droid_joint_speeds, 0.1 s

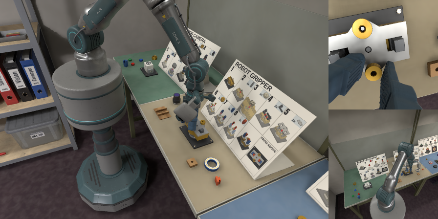R joints 57 44 99 -14 34 164, 324 -509 75, -7 -13 -99, -49 -86 15, 27. Torso joints 255. Base. Camera -60 -1055 706, 33 70 -63, 91 -42 0

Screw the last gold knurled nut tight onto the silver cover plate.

[0.05, -0.02, 0.06, 0.08, -0.18, -1.16, 0.60, 0.000, 0.000, 0.000, 0.00]
